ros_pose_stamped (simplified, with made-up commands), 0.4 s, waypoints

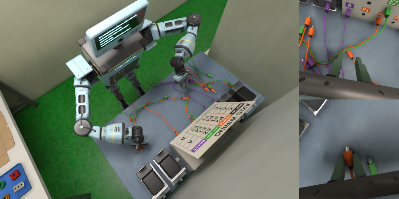R 563 -247 20, 17 -12 -98, -57 -82 0, 20. L 464 262 143, 50 0 -87, 0 -100 1, 31. Base. Camera 805 -272 1198, -37 23 -90, 64 76 -7
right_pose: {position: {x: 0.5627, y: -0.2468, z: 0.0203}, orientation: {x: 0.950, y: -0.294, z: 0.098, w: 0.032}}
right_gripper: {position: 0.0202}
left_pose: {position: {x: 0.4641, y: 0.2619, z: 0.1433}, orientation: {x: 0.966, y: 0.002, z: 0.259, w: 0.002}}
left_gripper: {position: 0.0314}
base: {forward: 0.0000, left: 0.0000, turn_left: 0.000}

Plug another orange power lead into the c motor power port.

right_pose: {position: {x: 0.5600, y: -0.2454, z: 0.0243}, orientation: {x: 0.950, y: -0.294, z: 0.097, w: 0.032}}
right_gripper: {position: 0.0001}
left_pose: {position: {x: 0.4641, y: 0.2620, z: 0.1432}, orientation: {x: 0.965, y: 0.002, z: 0.263, w: 0.000}}
base: {forward: 0.0000, left: 0.0005, turn_left: 0.000}
